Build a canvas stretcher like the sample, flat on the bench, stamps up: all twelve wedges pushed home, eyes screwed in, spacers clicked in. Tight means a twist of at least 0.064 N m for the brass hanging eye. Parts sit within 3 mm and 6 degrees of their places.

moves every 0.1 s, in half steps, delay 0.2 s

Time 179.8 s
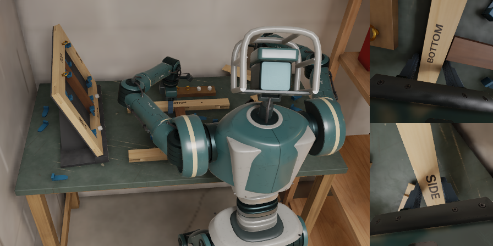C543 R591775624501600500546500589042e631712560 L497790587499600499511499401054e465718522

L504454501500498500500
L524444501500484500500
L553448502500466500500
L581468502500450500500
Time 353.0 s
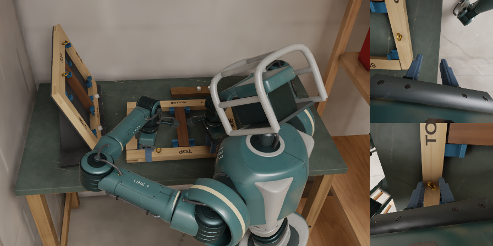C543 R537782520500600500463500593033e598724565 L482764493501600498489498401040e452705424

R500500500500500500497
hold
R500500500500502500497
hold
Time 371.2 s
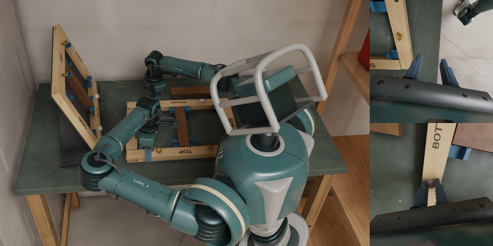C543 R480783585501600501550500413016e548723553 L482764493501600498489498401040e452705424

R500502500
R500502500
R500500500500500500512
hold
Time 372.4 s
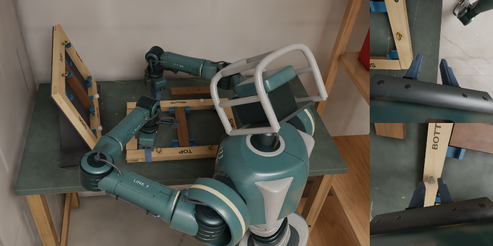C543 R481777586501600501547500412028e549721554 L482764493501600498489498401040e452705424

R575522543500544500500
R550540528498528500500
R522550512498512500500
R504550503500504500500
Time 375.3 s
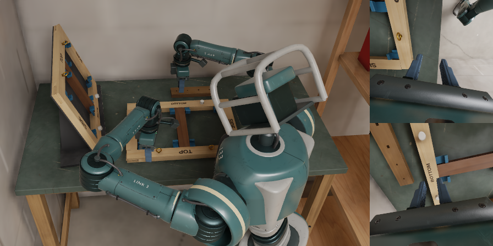C543 R507764586501600501512501401029e580716565 L482764493501600498489498401040e452705424

B500500499
B500500492
B500500479
B500500464
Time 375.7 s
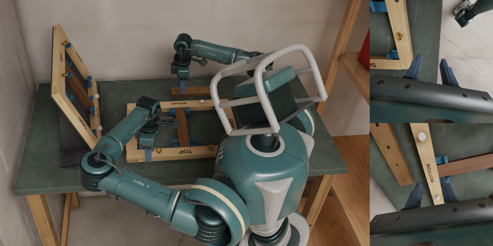C543 R507764586501600501512501401040e580716565 L482764493501600498489498401040e452705424

B500500450
B500500440
B499500434
B499501431
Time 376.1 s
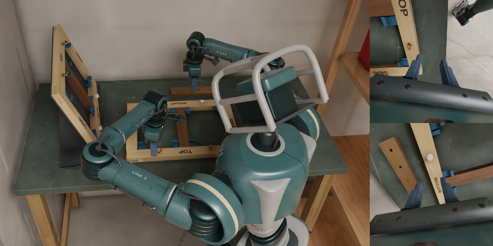C543 R519764590501600501505501400040e593716563 L487764499501600498481498402040e451705435

B499501431
B500500434
B500500441
B500500451
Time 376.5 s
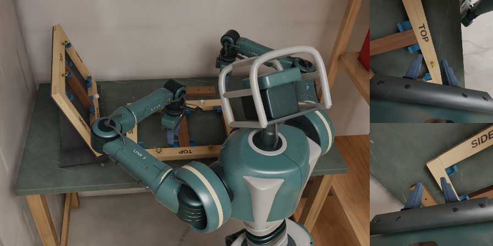C543 R557764597501600501481501402040e619716554 L504764516500600498459498409040e454705459

B500500463
B500500477
hold
hold
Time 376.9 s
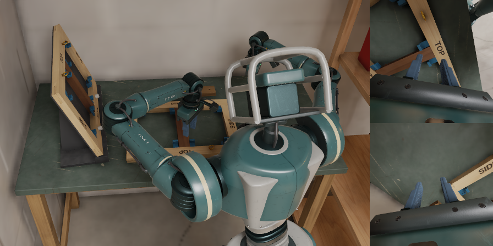C543 R582764596501600500466501406040e637716545 L517764524500600498445498416040e459705476

hold
hold
hold
R484510489500490500460 L476504508500492500460
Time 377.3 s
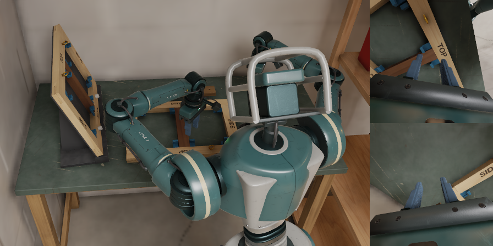C543 R584764596501600500465501406040e639716544 L518764525500600498444498417040e460705478

R466524475500478500500 L448510516500484500500
R448538461500466500500 L420518525500478500500
R438546453500456500500 L404520530500474500500
R434550452500454500500 L398520533500470500500
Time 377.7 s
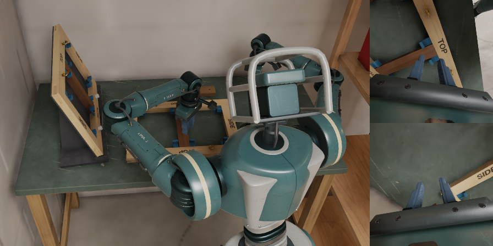C543 R581766593501600500473501404030e638717544 L513765527500600498449498414026e458706476

R439552456500460500500 L395522535500470500500
R461554470500474500500 L396522533500470500500
R482554486500486500500 L398520533502472502500
R495548495 L398520533502472502500
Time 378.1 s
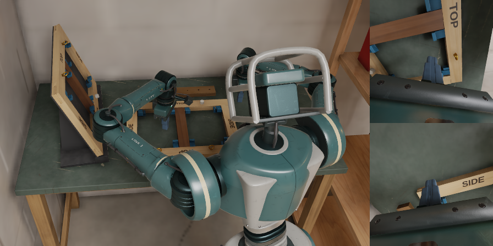C543 R567777583501600501505500400000e633722545 L491770534501600498469498405000e452709470

R498538500 L398522533500470502500
R500520502 L400522533500470500500
L404526532502472500500
R502500500 L430538523502480502500
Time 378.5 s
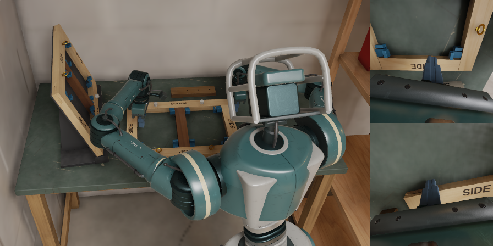C543 R565787581501600500511500401000e632726545 L468775541500600498491498400000e450712469

L458550514502488502500
L484550507
L495542503
L500524502500500500500
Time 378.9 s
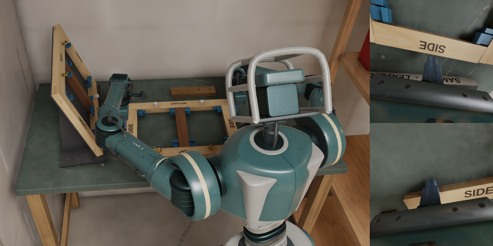C543 R565788581501600501511500401000e632727545 L452783547500600498507498400000e453717472

L502508500
hold
hold
hold
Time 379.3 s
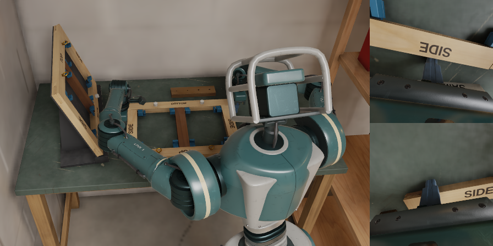C543 R565788581501600500511500401000e632727545 L452789547500600498507498400000e454720473

hold
hold
L498498498
hold
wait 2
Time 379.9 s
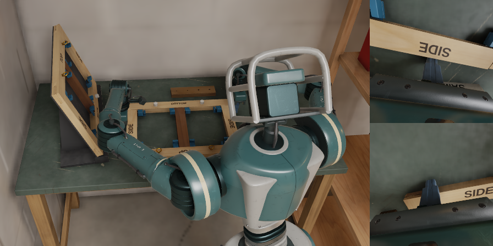C543 R565788581501600500511500401000e632727545 L452789547500600499508498400000e454720473

R492500498 L508500502
R486500497 L514500503
R488500498 L510500502
R492500498
R490500498 L496490499
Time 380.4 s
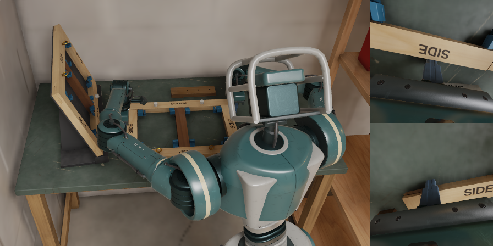C543 R564788581501600500511500401000e630727545 L453789547500600498507498400000e454720473

R488500500 L492480498
L494474499
L496472497
L497464485
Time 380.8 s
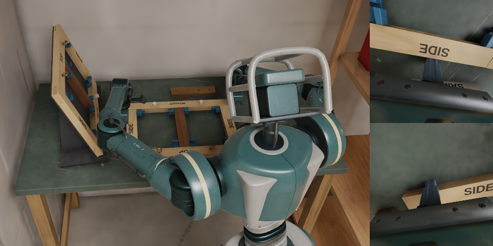C543 R562788581501600500511500401000e629727546 L453787547500600499507498400000e454719473

L494454468
L490440449
L488428438500500500540e457458439
L488436445e466464444
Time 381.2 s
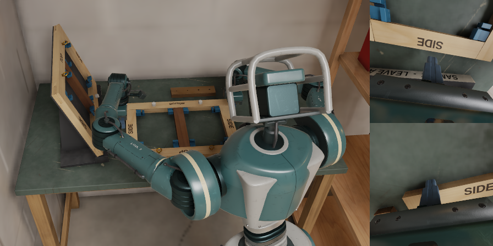C543 R562788581501600500511500401000e629727546 L452780544500600498507498400000e450715469

L492454458e479476463
L496478479e491484482
L499494494e498496498
hold
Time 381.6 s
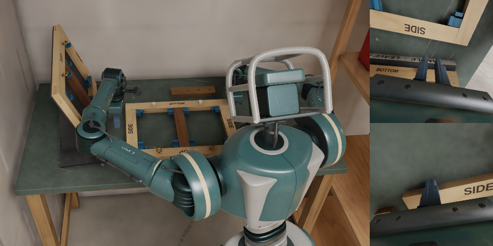C543 R562788581501600501511500401000e629727546 L449765532500600499507499400021e442708457

hold
hold
hold
R504492499
R510482500
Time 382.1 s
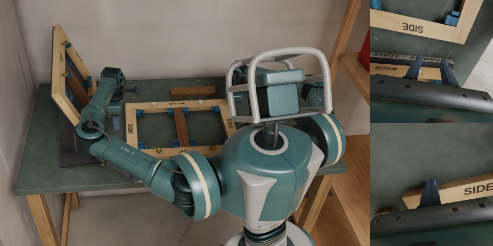C543 R562788581501600501511500401000e629727546 L449764531500600498508498400040e442707456

R508474502
R504470501
R509464498
R518456493
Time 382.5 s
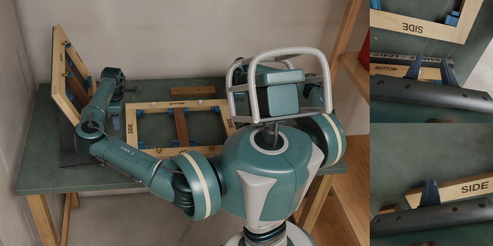C543 R563784581500600501511500401000e630726546 L449764531500600498507498400040e442707456

R529438489
R535426487498500500540
R531436488
R520456492500500500500
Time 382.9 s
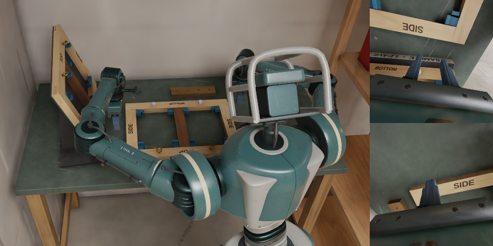C543 R568772579501600501511501401000e635721545 L449764531500600498507498400040e442707456

R509478496
hold
R500500500
hold
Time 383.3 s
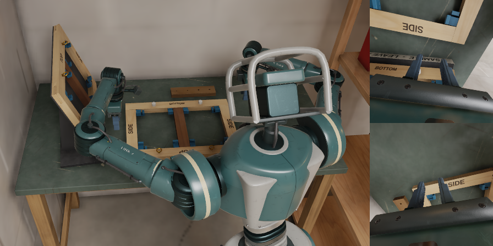C543 R572764577501600501511500401034e639718544 L449764531500600498508498400040e442707456

R499500496500498500540
R486504479500484500540
R468508457500468500540e493494503
R450512431500450500540e485498505
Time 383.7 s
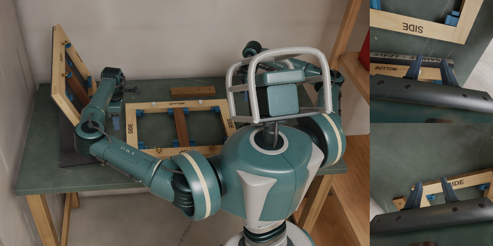C543 R572764577501600500512500401041e639718544 L449764531500600498508498400040e442707456

R441514415500438500500
R438516408500434500500
R436516408500432500500
R436516408498432500500
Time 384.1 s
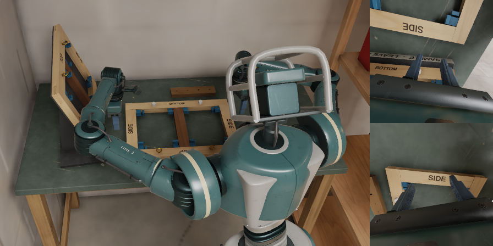C543 R560767561500600501551501414082e635718545 L449764531500600498508498400040e442707456

R436516408498434500500
R436516408500434500500
R436516408500434500500
R436516408500434500500
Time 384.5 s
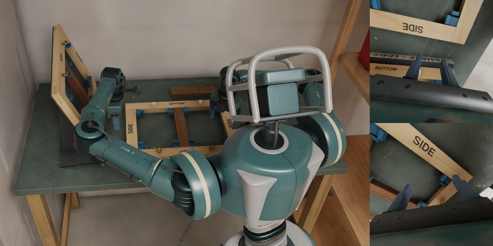C543 R547770540500600501587500451091e624720547 L449764531500600498507498400040e442707456

R436516408498432500500
R436516408498434500500e414502493
R440516413500436502500
R451510427500448502500
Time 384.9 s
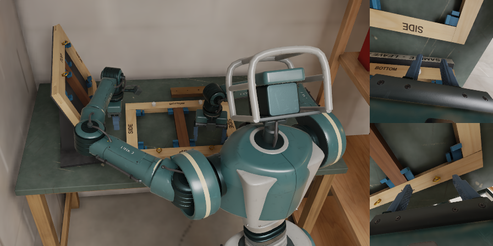C543 R533774519501600500600499501091e605723548 L449764531500600498507498400040e442707456

R463508448500464500500
R481506474500480500500
R494502491
hold
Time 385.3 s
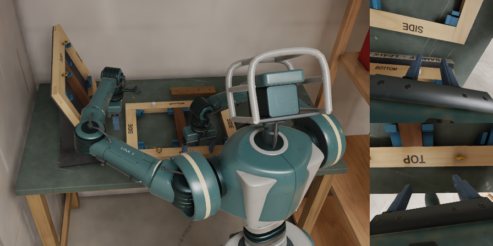C543 R523776505500600501593499536091e589723544 L449764531500600498507498400040e442707456

hold
hold
B503496493
B507488480
B511479468
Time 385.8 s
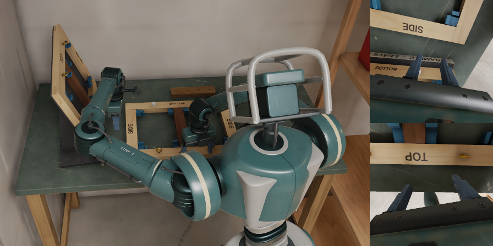C543 R523776505500600501593500537091e588724544 L449764531500600499507498400040e442707456

B514473458
B515470453
B515470453
B514473457
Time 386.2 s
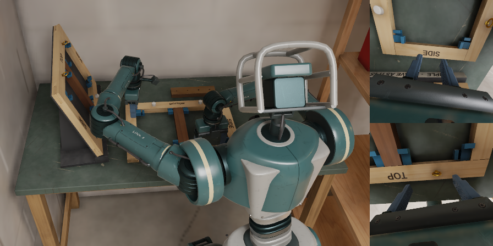C543 R537776518500600501596500527091e603724549 L467764552500600498497498400040e450707475

B511479466
B507487478
B503495491
hold
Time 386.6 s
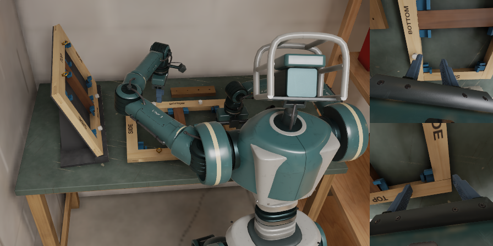C543 R554776530500600501599500516091e626724554 L488764572500600498485498401040e464707500

hold
hold
hold
R502516500 L482506499500478500460
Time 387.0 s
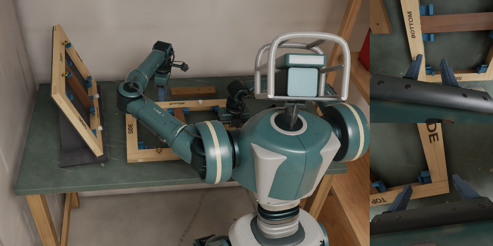C543 R556776531500600501599500514091e628724554 L490764574500600498484498401040e466707503

R504530501 L460512494500452500500
R504522501 L440520492500426500500
L428524492500408500500
L423526489500400500500
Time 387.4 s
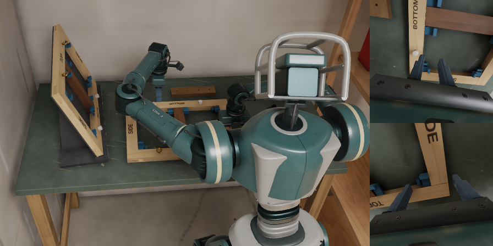C543 R557780531500600501599500514091e629725554 L485766573500600498509498400026e465708502

R500500500 L421526489500398500500
L420526491502400500500
L420526491502398502500
L420528491500400502500
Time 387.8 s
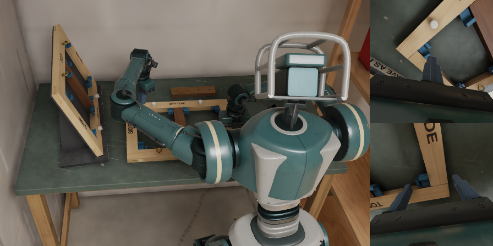C543 R557780531500600501599500514091e629726554 L468772571500600499575499434000e461711497

L426532492500406500500e500506500
L446542494500432500500e500512500
R500500500 L472550497500464500500
L490550498500484500500
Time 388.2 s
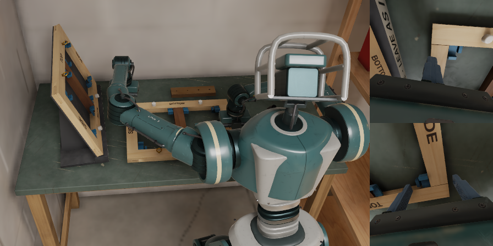C543 R557780531500600501599500514091e629726554 L452778570500600499600500494000e460713495

L498540500
L500522500
hold
hold
